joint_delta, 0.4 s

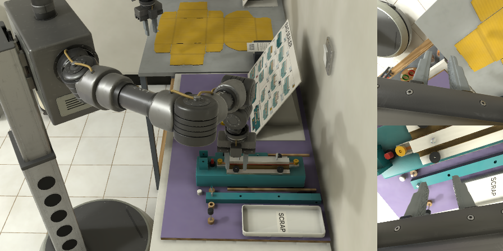R joints 109 70 -123 112 -74 0 76, 412 -488 939, 0 0 -100, 81 -59 0, 42. L joints -60 143 40 107 -54 14 70, 510 340 985, 0 0 -100, 99 11 0, 28. Torso joints 771. Base. Camera -142 -1332 1973, 33 68 -65, 88 -47 -6

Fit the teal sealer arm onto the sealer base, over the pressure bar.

R420485518367550507882500 L498500500500501499500500 T501
